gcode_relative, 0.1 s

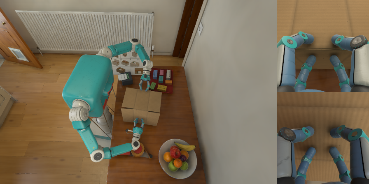R 406 -112 862, 0 100 -2, 70 1 71, 40, tips 0 -28 123, 25 0 122, 0 25 122, -28 0 123. L 403 94 1030, 0 -82 -57, -70 -41 58, 41, tips 0 28 123, 29 0 124, 0 -27 123, -27 0 123. Base. Camera 478 -665 2129, -9 55 -83, 98 17 1

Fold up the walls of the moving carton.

T1 G91 G1 X0.0 Y0.0 Z0.0 A0.0 B0.0 C0.0 S46.8
T1 M100 (index) 2.0 0.0 0.7
T1 M100 (middle) 0.0 2.1 -0.3
T2 G91 G1 X-0.2 Y1.8 Z1.0 A-4.4 B0.0 C0.1 S41.3
